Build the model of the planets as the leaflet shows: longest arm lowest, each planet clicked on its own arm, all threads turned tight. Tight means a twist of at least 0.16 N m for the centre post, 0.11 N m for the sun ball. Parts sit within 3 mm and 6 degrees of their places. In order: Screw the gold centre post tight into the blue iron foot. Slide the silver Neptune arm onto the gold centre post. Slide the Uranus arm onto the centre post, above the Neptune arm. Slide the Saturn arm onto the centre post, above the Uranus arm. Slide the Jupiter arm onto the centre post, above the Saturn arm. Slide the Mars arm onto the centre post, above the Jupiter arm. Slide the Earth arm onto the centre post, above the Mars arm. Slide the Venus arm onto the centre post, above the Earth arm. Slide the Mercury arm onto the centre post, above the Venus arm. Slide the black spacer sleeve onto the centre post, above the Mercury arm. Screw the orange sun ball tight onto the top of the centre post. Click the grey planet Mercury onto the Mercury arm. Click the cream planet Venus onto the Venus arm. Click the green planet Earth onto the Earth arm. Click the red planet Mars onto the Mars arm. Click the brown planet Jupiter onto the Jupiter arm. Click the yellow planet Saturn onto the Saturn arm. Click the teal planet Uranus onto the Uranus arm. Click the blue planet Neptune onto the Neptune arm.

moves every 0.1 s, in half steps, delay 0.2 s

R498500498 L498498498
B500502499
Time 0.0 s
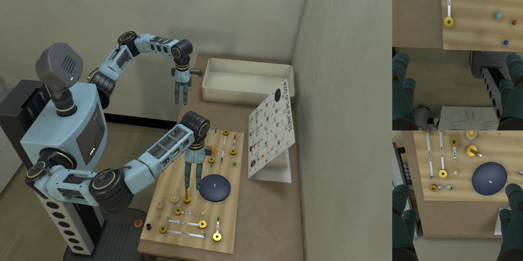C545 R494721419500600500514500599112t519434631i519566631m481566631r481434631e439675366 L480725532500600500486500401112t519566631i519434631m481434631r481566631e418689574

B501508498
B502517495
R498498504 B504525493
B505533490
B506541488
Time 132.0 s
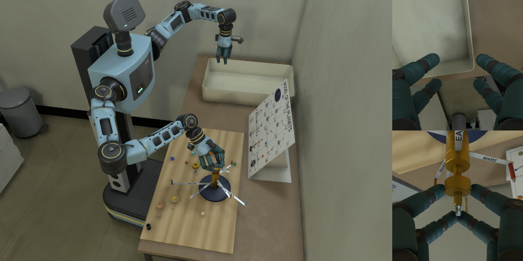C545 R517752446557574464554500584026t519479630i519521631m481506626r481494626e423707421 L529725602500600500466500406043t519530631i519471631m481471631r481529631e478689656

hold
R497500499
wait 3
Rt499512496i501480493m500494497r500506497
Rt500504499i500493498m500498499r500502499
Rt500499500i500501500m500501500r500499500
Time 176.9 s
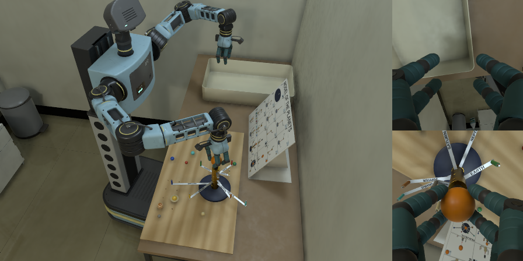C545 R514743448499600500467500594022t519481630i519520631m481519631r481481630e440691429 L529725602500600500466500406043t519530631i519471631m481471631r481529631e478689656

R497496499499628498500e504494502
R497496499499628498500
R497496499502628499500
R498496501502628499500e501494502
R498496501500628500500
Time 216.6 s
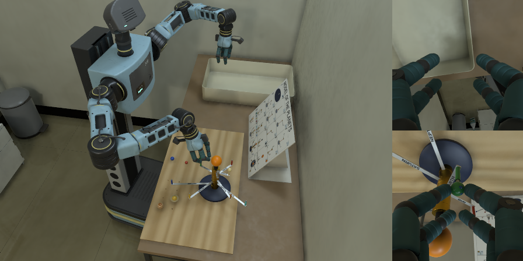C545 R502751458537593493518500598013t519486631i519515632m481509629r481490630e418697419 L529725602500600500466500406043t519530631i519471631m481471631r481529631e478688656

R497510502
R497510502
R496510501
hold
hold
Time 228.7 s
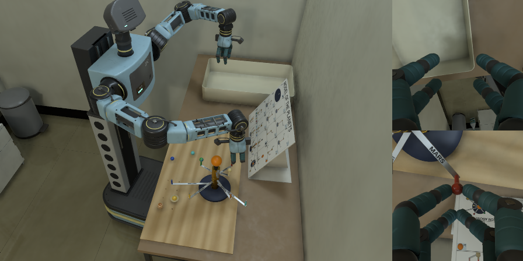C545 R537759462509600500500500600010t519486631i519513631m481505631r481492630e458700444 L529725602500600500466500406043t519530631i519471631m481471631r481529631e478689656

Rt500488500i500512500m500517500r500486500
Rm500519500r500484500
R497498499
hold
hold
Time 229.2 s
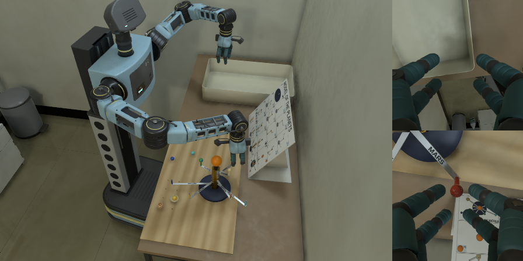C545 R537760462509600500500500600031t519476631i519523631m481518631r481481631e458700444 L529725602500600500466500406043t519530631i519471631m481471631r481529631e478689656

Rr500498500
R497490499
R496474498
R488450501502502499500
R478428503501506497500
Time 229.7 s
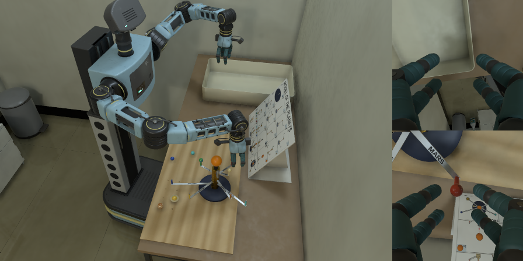C545 R537759463509600500500500600037t519473631i519526631m481526631r481474631e458700444 L529725602500600500466500406043t519530631i519471631m481471631r481529631e478689656

R451412506502512492500
R422400509500522486500
R389406507499528481500e409460422
R365426499498534479500e388468419
R352462484497532481500
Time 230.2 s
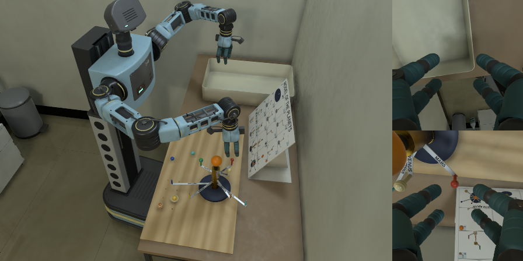C545 R529742464515599499508500600037t519473631i519526631m481526631r481473631e451694437 L529725603500600500466500406043t519530631i519471631m481471631r481529631e478689656

R350502466498528482500
R358536451498522487500
R369562438499518491500
R379578432498512494500
R388586426499508496500
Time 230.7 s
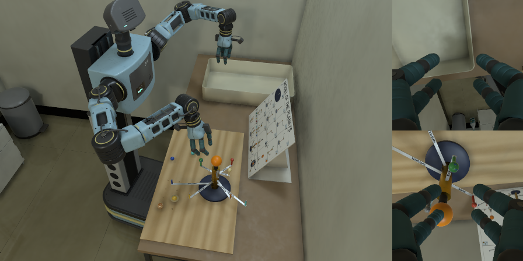C545 R499739458530595491529500596037t519473631i519526631m481526631r481473631e423693421 L529725602500600500466500406043t519530631i519471631m481471631r481529631e478689656

R395590423498506497500
R400592420498504497500
R405596419498502497500
R406596418
R415594420499502498500e403502539 Le500498500
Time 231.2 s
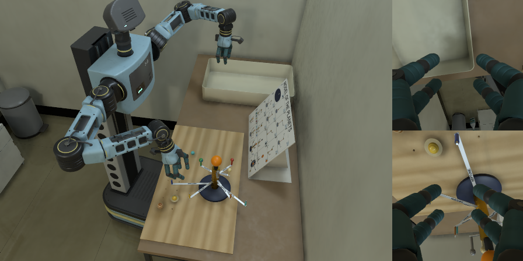C545 R477758441533594489534499594037t519473631i519526631m481526631r481473631e390700419 L529725602500600500466500406043t519530631i519471631m481471631r481529631e478689656

R423590424499502498500
R440576439499500498500
R458556459
R477534477
hold
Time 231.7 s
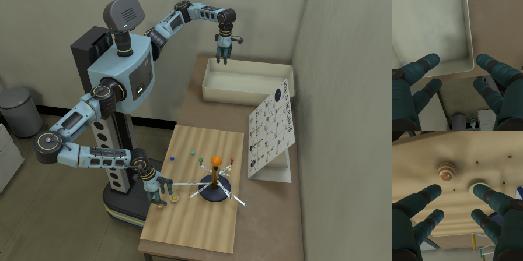C545 R460777426535593488534499594037t519473631i519526631m481526631r481473631e370700426 L529725602500600500466500406043t519530631i519471631m481471631r481529631e478688656

hold
hold
hold
R498498501499500498500
R500500500
R503508498
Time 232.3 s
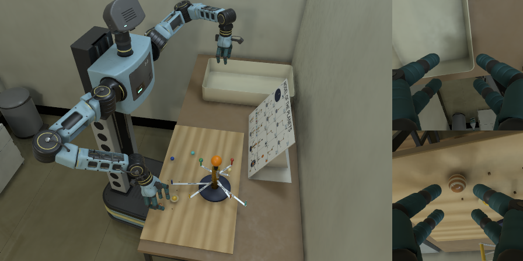C545 R459780424535593488534499594037t519473631i519526631m481526631r481473631e369700427 L529725602500600500466500406043t519530631i519471631m481471631r481529631e478688656

R508516497
R509522496497500499500
R508522497
R504516499
hold
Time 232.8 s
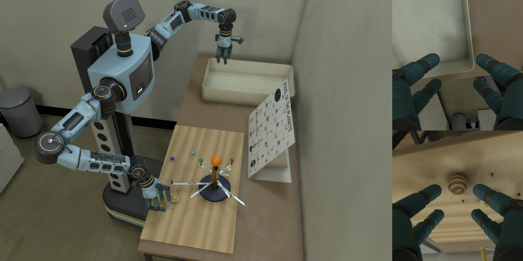C545 R460783423536593487534500594037t519473631i519526631m481526631r481473631e371700426 L529725602500600500466500406043t519530631i519471631m481471631r481529631e478688656

hold
hold
Rt500507500i500493500m500493500r500506500
Rt500512500i500488500m500489500r500511500
Rt500511500m500489500r500511500
Rt500502499i500496499m500496499r500504499
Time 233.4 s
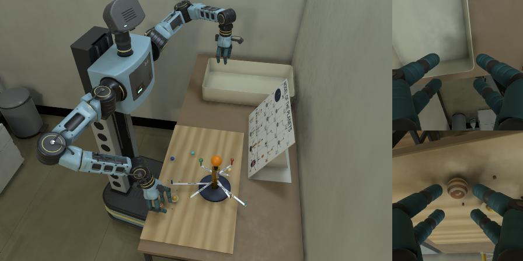C545 R460785423536592487534500594031t519477631i519523631m481523631r481476631e372700425 L529725602500600500466500406043t519530631i519471631m481471631r481529631e478688656

Rt500501499i500496498m500497499r500502499
Rt500504499i500493498m500496499r500504499
R498496501t500505499
R498490501i500494499
R500480500r500501500
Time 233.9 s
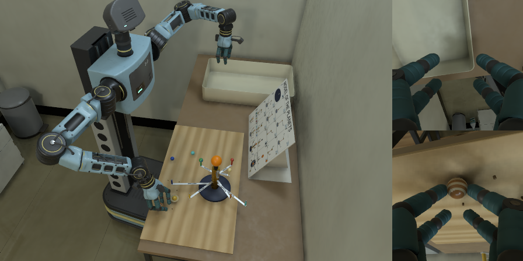C545 R461785423536592487534500594021t519481631i519518631m481514630r481485630e372700425 L529725602500600500466500406043t519530631i519471631m481471631r481529631e478688656

R509464496
R525448490
R553428481501500497500
R577412475499498496500
R596402467498496494500
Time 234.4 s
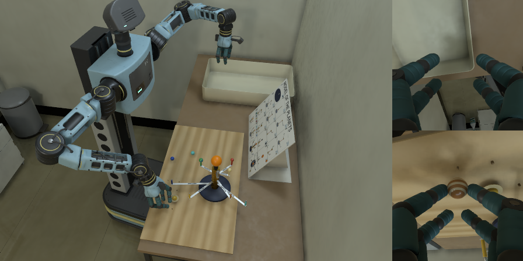C545 R463778422536592487534500594021t519482631i519519631m481512630r481487630e372700425 L529725602500600500466500406043t519530631i519471631m481471631r481529631e478688656

R605400466498494494500
R614406469
R622418478499496498500
R635440493
R644462509500500500500e649488492 Le500500500
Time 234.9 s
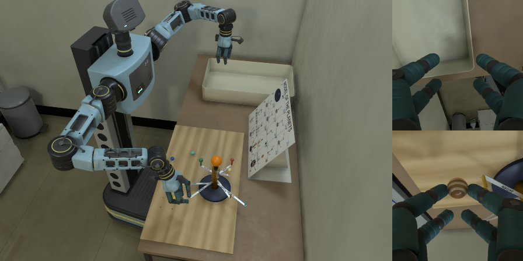C545 R485758415539591488531500595021t519482631i519519631m481512630r481487630e385700420 L529725602500600500466500406043t519530631i519471631m481471631r481529631e478688656

R650482522501504502500e658488505
R649492528499506503500e657484522
R638502530499506503500
R622506527
R589512522498504501500
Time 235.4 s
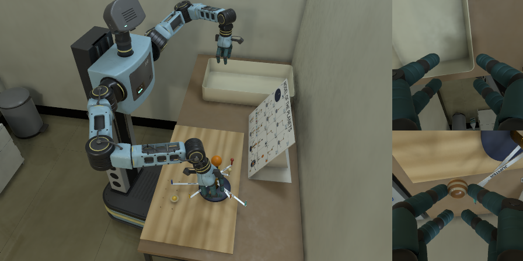C545 R516752417536593489532499595021t519482631i519519631m481512630r481487630e416698419 L529725602500600500466500406043t519530631i519471631m481471631r481529631e478688656

R557514513
R526510507
hold
hold
hold
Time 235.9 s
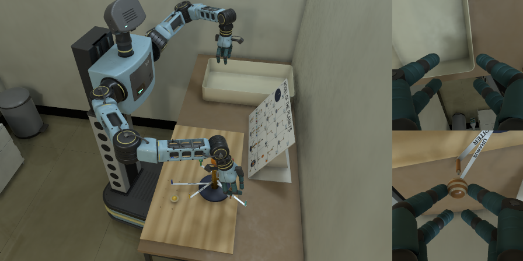C545 R532754421535593488534500594021t519482631i519519631m481512630r481487630e436698426 L529725602500600500466500406043t519530631i519471631m481471631r481529631e478689656

hold
R497502499
R496504501
R494508502
R494510502
R496512501
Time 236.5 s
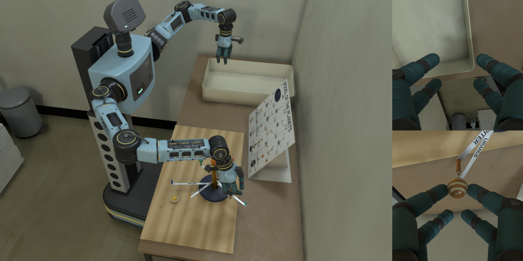C545 R532754421535593487534500594021t519482631i519519631m481512630r481487630e436698426 L529725602500600500466500406043t519530631i519471631m481471631r481529631e478689656

R496512501
R498512501
R498510501
R498510501
R497512499
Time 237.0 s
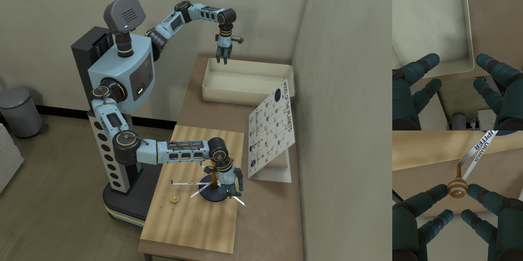C545 R532757421535593487534500594021t519482631i519519631m481512630r481487630e436699426 L529725602500600500466500406043t519530631i519471631m481471631r481529631e478689656

R497512499
R499512498
R499512498
R499512498
R498510497
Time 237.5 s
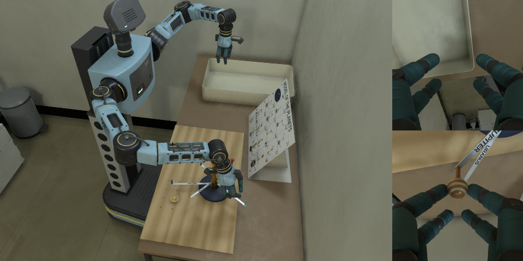C545 R532759421535593487534500594020t519482631i519519631m481512630r481487630e436700426 L529725602500600500466500406043t519530631i519471631m481471631r481529631e478689656

hold
hold
R499500498
hold
hold
hold
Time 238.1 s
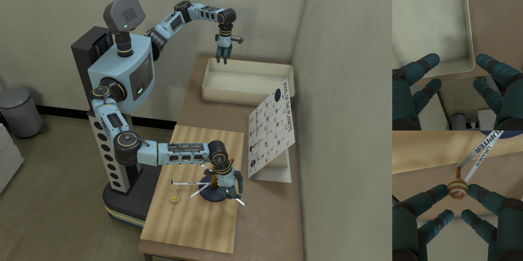C545 R532760421535593487534500594020t519482631i519519631m481512630r481487630e436701426 L529725603500600500466500406043t519530631i519471631m481471631r481529631e478689656

hold
R497500499
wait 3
Rt500502500i500495499
R499504498t500501500i500499500
R499508498t500499500i500501500m500501500r500499500
Rt500497500i500504500m500504500r500496500
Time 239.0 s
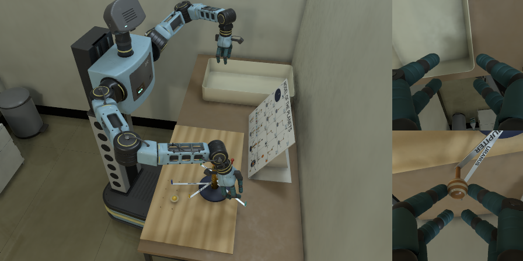C545 R532760421535593487534500594021t519482631i519519631m481512630r481487630e436701426 L529725602500600500466500406043t519530631i519471631m481471631r481529631e478689656

Rt500495500i500505500m500507501r500493501
Rt500487500i500513500m500516501r500485501
Rt500490500i500510500m500515501r500486501
hold
Ri500502499
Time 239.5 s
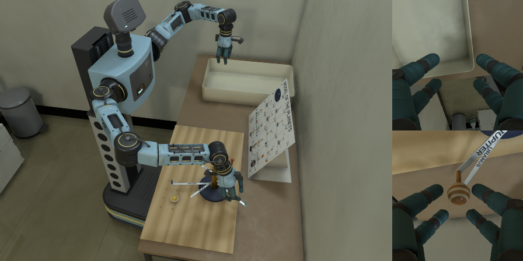C545 R532761421535593487534500594039t519472631i519527632m481522631r481477631e436701426 L529725602500600500466500406043t519530631i519471631m481471631r481529631e478689656

Rm500503500r500497500
R497494499
R494478502
R487458502
R469448497503502505500
R444448492505504511500
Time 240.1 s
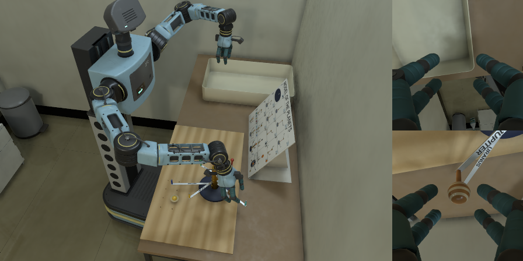C545 R532760421535593487534500594046t519469631i519531631m481531631r481469631e436701426 L529725602500600500466500406043t519530631i519471631m481471631r481529631e478689656

R409456487508510519500
R381468491511514524500
R361492504512520525500
R354518523512524525500e415498478
R361550541510526522500
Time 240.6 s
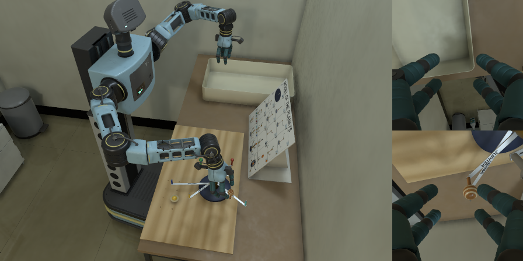C545 R518750420527596489539500592046t519469631i519531631m481531631r481469631e427697422 L529725602500600500466500406043t519530631i519471631m481471631r481529631e478689656

R368572548510528518500
R377592547509526513500
R386602538508524512500
R405610528508520509500
R426608519506516508500
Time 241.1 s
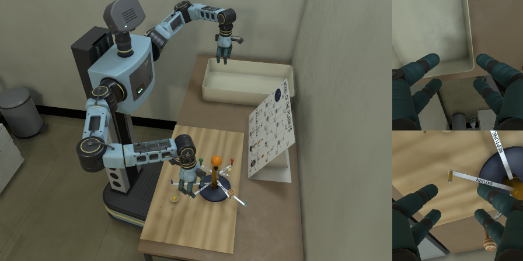C545 R489760427512599492555500583046t519469631i519531631m481531631r481469631e407699418 L529725602500600500466500406043t519530631i519471631m481471631r481529631e478689656

R453588510503510505500
R476562504
R491532501
hold
hold
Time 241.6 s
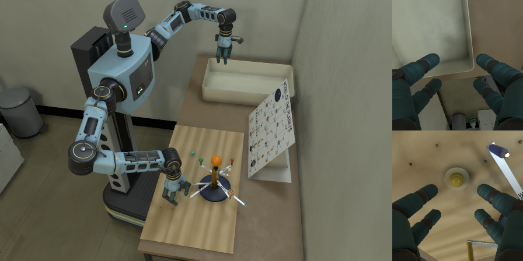C545 R475781430507600494564500577046t519469631i519531631m481531631r481469631e400704418 L529725602500600500466500406043t519530631i519471631m481471631r481529631e478689656

hold
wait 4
R498508501
R498518501
R498526501
R500526500
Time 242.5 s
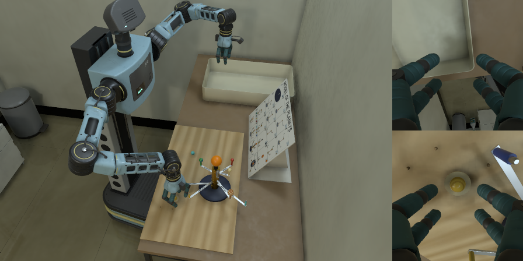C545 R475783431507600494564500577046t519469631i519531631m481531631r481469631e400704418 L529725602500600500466500406043t519530631i519471631m481471631r481529631e478689656

hold
R498508501
hold
hold
hold
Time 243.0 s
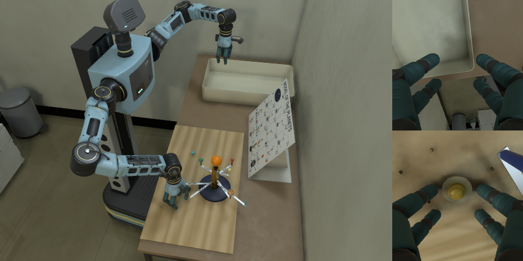C545 R475787431507600494564500577046t519469631i519531631m481531631r481469631e401705418 L529725602500600500466500406043t519530631i519471631m481471631r481529631e478689656

hold
hold
Rt500510500i500490500m500490500r500510500
R499500498t500502500i500498500m500498500r500502500
Rt500502500i500498500m500498500r500502500
Rt500502500i500498500m500498500r500502500
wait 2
Ri500498500m500498500r500502500
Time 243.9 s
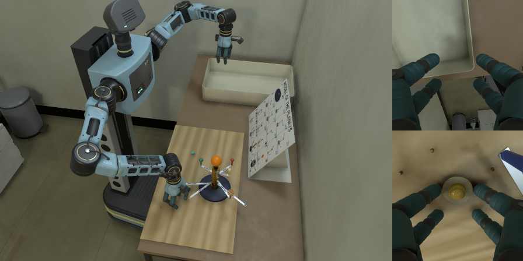C545 R475787430506600494564500577038t519473631i519527631m481527631r481473631e401705418 L529725602500600500466500406043t519530631i519471631m481471631r481529631e478689656

R498498501t500502500i500498500m500498500r500502500
R498492501
R498482501t500503500i500498500m500498500r500502500
R498462501i500497500
R498440501m500498500
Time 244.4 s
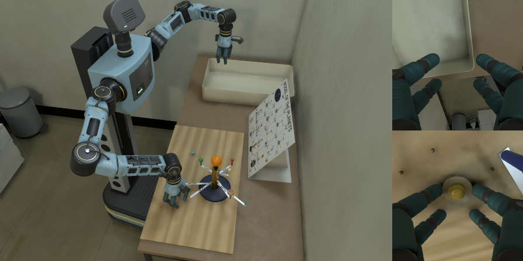C545 R475787430506600494564500577033t519475631i519525631m481523631r481477631e401705418 L529725602500600500466500406043t519530631i519471631m481471631r481529631e478689656

R504406502t500502499i500496499
R511382502499500498500r500501500
R531372489i500497499e512474497
R553382474500500500500e539474498
R575422457e567478499 Le500498500
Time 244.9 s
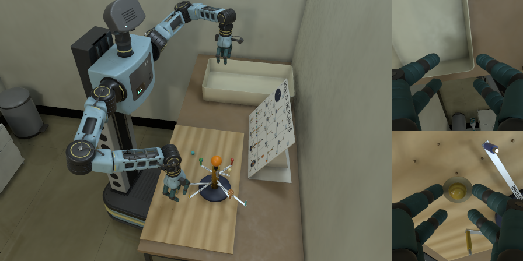C545 R475773431507600494564500577032t519476631i519524631m481521631r481478631e398702418 L529725602500600500466500406043t519530631i519471631m481471631r481529631e478689656

R585462447
R571500455
R546514469500502500500
R520516487
hold
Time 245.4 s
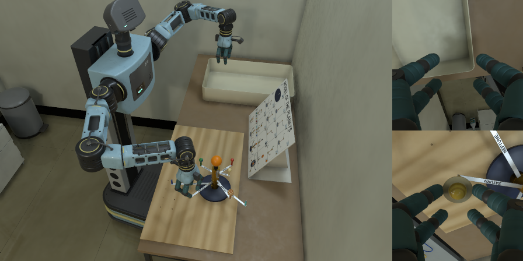C545 R490757422507600495564500577032t519476631i519525631m481521631r481479631e410699418 L529725602500600500466500406043t519530631i519471631m481471631r481529631e478688656

hold
hold
hold
R495504503
R488508508
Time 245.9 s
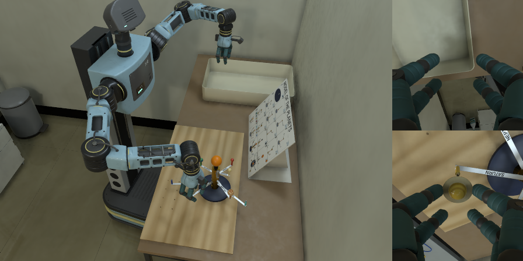C545 R493760421507600495565500576032t519476631i519525631m481521631r481479631e413699418 L529725602500600500466500406043t519530631i519471631m481471631r481529631e478689656

R487512509
R488514508
R493514504
R497514502
R498514501
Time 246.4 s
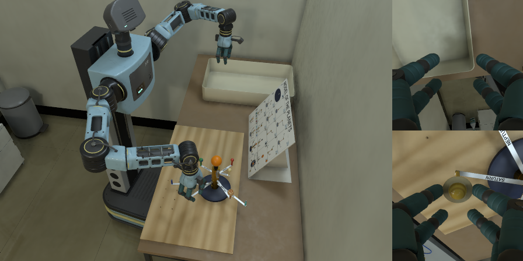C545 R491761422507600495565500576032t519476631i519525631m481521631r481479631e411700418 L529725602500600500466500406043t519530631i519471631m481471631r481529631e478689656

R498512501
hold
hold
hold
Rt500501500
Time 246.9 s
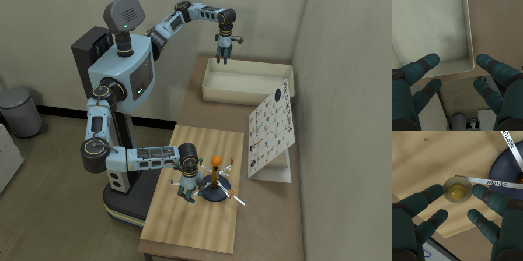C545 R491764422507600495565500576032t519476631i519525631m481521631r481479631e411700418 L529725602500600500466500406043t519530631i519471631m481471631r481529631e478689656

Ri500499500
Rt500499500i500501500m500501500r500499500
Rt500497500i500504500m500504500r500496500
Rt500495500i500505500m500505500r500495500
Rt500497500m500506500r500494500
Rt500498500i500501500m500505500
Rr500497500
Rm500502500r500498500
R497490499
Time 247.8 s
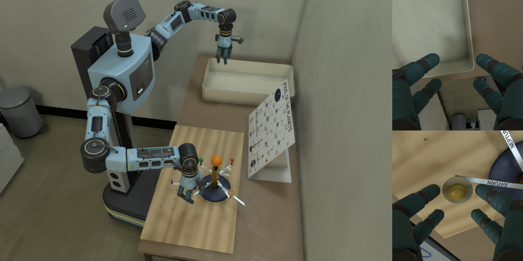C545 R491764422507600495565500576041t519472631i519529631m481527631r481473631e411700418 L529725602500600500466500406043t519530631i519471631m481471631r481529631e478689656

R496480501
R497472502
R497472502
R498480501
hold
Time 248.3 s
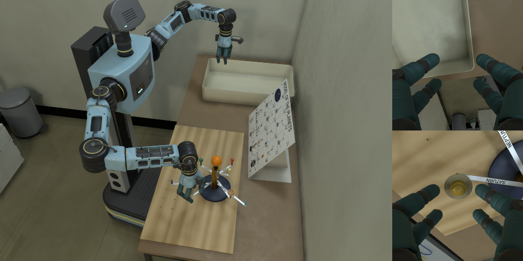C545 R491761422507600495565500576041t519471631i519529631m481528631r481471631e411700418 L529725602500600500466500406043t519530631i519471631m481471631r481529631e478689656

R498496501
hold
hold
Rt500512500i500488500m500488500r500511500
hold
Rt500512500i500488500m500488500r500512500
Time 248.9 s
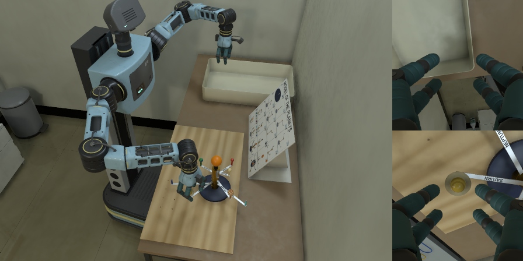C545 R491759422507600495565500576041t519471631i519528631m481528631r481472631e411699418 L529725602500600500466500406043t519530631i519471631m481471631r481529631e478689656

Ri500495500m500495500r500505500
Ri500496500m500496500r500505500
Rt500503499i500496499m500496499r500504499
R498500501t500507497i500489496m500490496r500510496
R498504501t500502499i500497499m500497499r500503499
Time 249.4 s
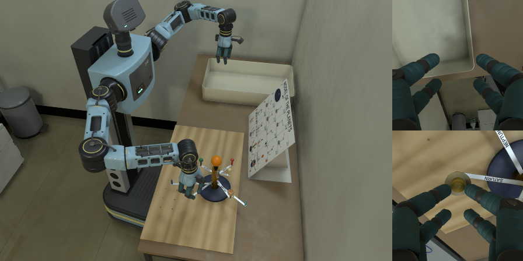C545 R491759422507600495565500576014t519485631i519515631m481515631r481484631e411699418 L529725602500600500466500406043t519530631i519471631m481471631r481529631e478689656

R498508501t500498501i500502501m500502501r500499501
R497510499
R497510499
R497510499
R497512499
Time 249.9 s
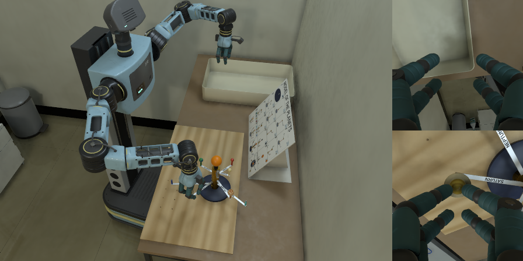C545 R491761422507600495565500576011t519486631i519513631m481513631r481487630e411700418 L529725602500600500466500406043t519530631i519471631m481471631r481529631e478689656

R497512499
R498512501
R498510501
R498510501
hold
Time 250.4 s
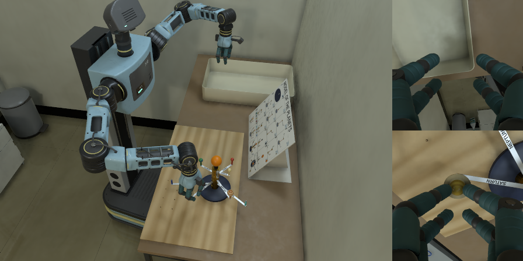C545 R490763422507600495565500576012t519486631i519514631m481514631r481486631e411700418 L529725602500600500466500406043t519530631i519471631m481471631r481529631e478689656

R500500500t500501500i500501501
hold
R499500498
Ri500502501
hold
Rt500502499
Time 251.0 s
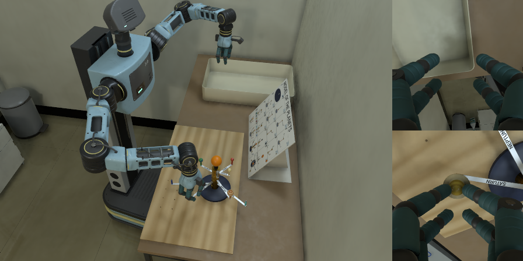C545 R491763422507600495565500576012t519485631i519513631m481514631r481486631e411700418 L529725602500600500466500406043t519530631i519471631m481471631r481529631e478688656

R498500501t500499499i500504501m500503500r500497500
R498486501t500491500i500513501m500509500r500490500
R497468502t500489500i500514501
R499454513499494498500t500493500i500513500
R500452529498486497500t500498500i500503499r500497500
R505454557496472493500i500498499
R508454584493458490500
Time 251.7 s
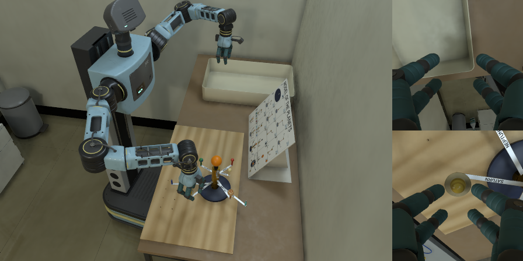C545 R491759423507600495564500577033t519476631i519526632m481522631r481478631e410700418 L529725602500600500466500406043t519530631i519471631m481471631r481529631e478689656

R512452610491444487500i500497500
R512452632493436486500
R511460645495430482500e527488504
R507474650497426481500e529488504
R499506645499424474500
